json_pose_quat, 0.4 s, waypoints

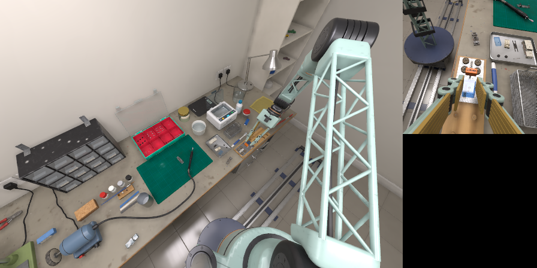R 702 90 831, -50 29 -82, 51 86 0, 29. Base. Camera 47 234 1758, 53 19 -83, 34 -94 0
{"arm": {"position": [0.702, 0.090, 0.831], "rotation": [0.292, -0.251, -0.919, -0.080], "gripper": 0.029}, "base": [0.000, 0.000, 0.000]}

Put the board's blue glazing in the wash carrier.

{"arm": {"position": [0.703, 0.090, 0.817], "rotation": [0.290, -0.251, -0.920, -0.080], "gripper": 0.026}}
